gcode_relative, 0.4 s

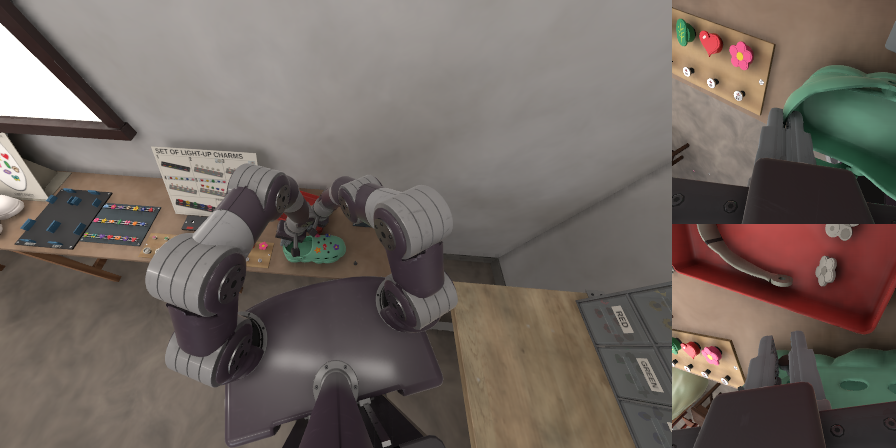R 460 7 70, 11 45 -88, -23 -85 -47, 14. L 393 95 111, 10 41 -91, -24 -88 -42, 4. Base. Head -13 61. Camera 7 -15 887, 47 -11 -87, -23 -97 0

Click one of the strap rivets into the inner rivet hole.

T1 G91 G1 X0.0 Y0.0 Z0.0 A0.0 B0.0 C0.0 S0.0
T2 G91 G1 X-1.2 Y-2.3 Z0.1 A-0.2 B0.1 C2.2 S6.8
